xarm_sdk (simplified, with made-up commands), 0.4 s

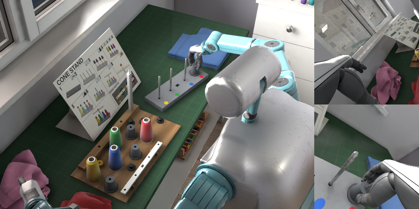R 606 -567 800, 1 1 -100, 91 -42 0, 29, tips 15 23 124, 24 67 125, 6 68 125. L 515 460 996, 34 -14 -93, -88 31 -36, 96, tips 15 12 123, 21 -106 124, 4 -106 125. Base. Camera -173 812 2034, 43 -59 -69, -81 -59 0
right.set_servo_cartesian([606.3, -567.4, 799.8, 179.8, -1.0, 65.0])
right.set_gripper_position(258)
right.move_thumb(14.7, 23.2, 124.3)
right.move_index(24.3, 66.6, 125.4)
right.move_middle(5.9, 68.0, 125.4)
left.set_servo_cartesian([515.1, 459.6, 996.2, -158.6, -1.2, -110.0])
left.set_gripper_position(850)
left.move_thumb(15.2, 12.0, 123.1)
left.move_index(21.2, -105.7, 124.2)
left.move_middle(4.1, -106.2, 125.3)
base.move(0.0, 0.0, 0.0)

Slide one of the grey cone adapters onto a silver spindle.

right.set_servo_cartesian([606.2, -567.6, 805.0, 179.8, -1.0, 65.0])
right.set_gripper_position(377)
right.move_thumb(14.7, 18.6, 124.3)
right.move_index(24.3, 74.6, 125.4)
right.move_middle(5.9, 75.0, 125.4)
left.set_servo_cartesian([515.2, 459.3, 996.1, -158.7, -1.2, -110.0])
